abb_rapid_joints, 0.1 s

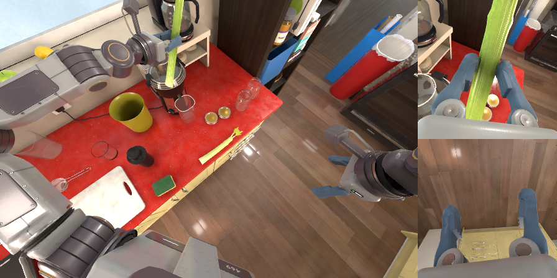R joints 168 29 42 107 70 -57 80, 337 -217 432, 8 4 -100, 95 -31 7, 72. L joints 145 48 35 95 9 5 125, 583 260 469, 93 -29 -24, -30 -96 0, 22. Torso joints 662. Base. Camera 213 18 759, 34 12 -93, 33 -94 0
T_ROB_R: MoveAbsJ [167.6,29.1,41.5,107.0,69.6,-56.7,79.9], vmax, fine, tool0;
T_ROB_R: g_MoveTo 72.0;
T_ROB_L: MoveAbsJ [145.1,48.4,34.9,95.2,9.1,5.5,124.9], vmax, fine, tool0;
T_ROB_L: g_MoveTo 22.1;
Set_torso [661.8];
Set_base [0.0,0.0,0.0];

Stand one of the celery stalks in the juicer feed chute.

T_ROB_R: MoveAbsJ [167.6,29.1,41.5,106.9,69.6,-56.7,79.9], vmax, fine, tool0;
T_ROB_L: MoveAbsJ [139.5,51.8,35.6,85.9,-3.4,5.0,119.2], vmax, fine, tool0;
T_ROB_L: g_MoveTo 12.9;
Set_base [-0.1,0.0,0.0];
